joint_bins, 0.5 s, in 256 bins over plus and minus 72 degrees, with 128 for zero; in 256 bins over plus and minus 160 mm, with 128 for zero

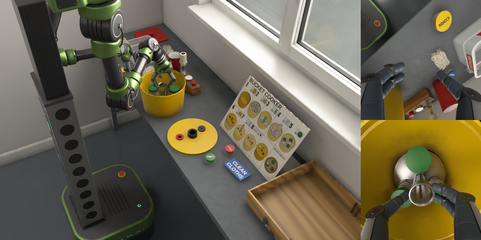R joints -44 3 101 -37 -93 -108, 416 24 939, -4 2 -100, -83 55 4, 40, tips 0 -28 144, 12 29 146, -12 30 146. L joints -3 -35 121 -48 -47 -105, 359 279 918, 34 7 -94, 64 71 28, 65, tips 0 41 145, 12 -40 147, -12 -40 147. Torso joints 754. Base. Camera -252 -1405 2152, 35 65 -68, 88 -48 -1

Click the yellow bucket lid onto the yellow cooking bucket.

128 127 129 129 129 126 80 128 115 131 128 138 130 128 139 130 128 128 128 128 128 128 131 128 128 128 128 128 128 128 128 128 128 128 128 128
